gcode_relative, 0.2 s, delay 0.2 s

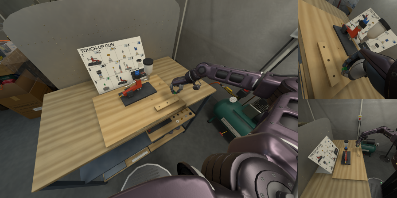R 469 -305 947, 0 0 -100, 70 71 0, 7, tips 13 30 104, 20 49 105, 5 49 105, -8 35 48, -18 34 43. Base. Camera 123 -27 1380, 61 -20 -77, -31 -95 0

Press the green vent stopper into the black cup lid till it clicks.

G91 G1 X19.1 Y15.3 Z42.4 A0.0 B0.1 C-7.8 S0.0
